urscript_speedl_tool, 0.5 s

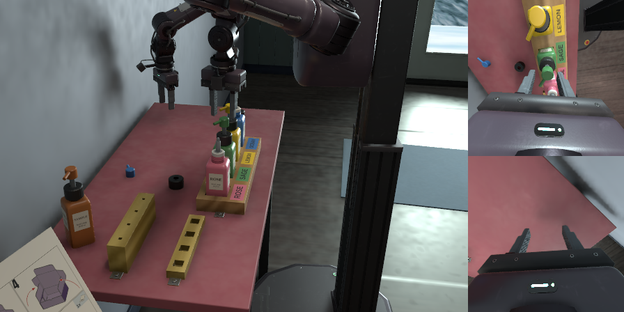R -235 689 1794, 0 100 0, -53 0 85, 66. L -23 542 1342, 0 100 0, 92 0 -39, 44. Base. Camera 762, 0 45 89, 100 -1 0

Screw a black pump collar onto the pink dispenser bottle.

speedl(in_tool([0.000, 0.003, 0.008, 0.00, 0.00, 0.00]), a=5) # right
rq_move(102) # right
speedl(in_tool([-0.035, -0.173, 0.009, 0.00, 0.00, -0.57]), a=5) # left
rq_move(110) # left
set_base([0.000, 0.000, 0.000])
